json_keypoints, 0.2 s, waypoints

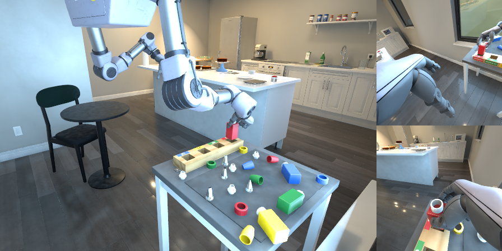R 410 -276 975, 13 60 -79, 98 -22 0, 36, tips 15 20 124, 23 71 125, 5 72 125, -12 42 56, -28 39 51. L 460 194 1146, -18 -26 -95, -77 64 -3, 96, tips 15 12 123, 26 -105 124, 5 -106 125, -16 -106 122, -40 -102 103. Base. Camera -470 -720 1347, 72 59 -37, 63 -77 1
{"right": {"points": [394.0, -347.7, 1070.2, 382.3, -269.7, 975.5, 437.5, -281.9, 975.4], "thumb": [14.7, 20.2, 124.4], "index": [22.7, 71.5, 125.4], "middle": [5.0, 71.9, 125.3], "ring": [-11.7, 42.1, 56.3], "little": [-27.6, 39.3, 51.1]}, "left": {"points": [481.1, 225.9, 1259.3, 415.2, 231.4, 1143.6, 504.1, 157.0, 1147.6], "thumb": [15.0, 12.0, 123.1], "index": [25.9, -105.4, 124.4], "middle": [5.0, -106.2, 125.3], "ring": [-16.1, -106.3, 121.7], "little": [-39.7, -102.0, 103.2]}, "base": [0.0, 0.0, 0.000]}

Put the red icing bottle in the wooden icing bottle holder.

{"right": {"points": [398.9, -346.1, 1062.4, 391.2, -271.3, 966.7, 431.6, -279.5, 965.9], "thumb": [17.1, 42.6, 119.2], "index": [21.7, 59.0, 122.5], "middle": [5.0, 61.4, 122.1], "ring": [-11.5, 41.4, 56.7], "little": [-27.2, 39.0, 51.9]}, "left": {"points": [481.1, 225.9, 1259.4, 415.3, 231.3, 1143.6, 504.2, 156.9, 1147.7]}, "base": [0.1, 0.1, 0.000]}
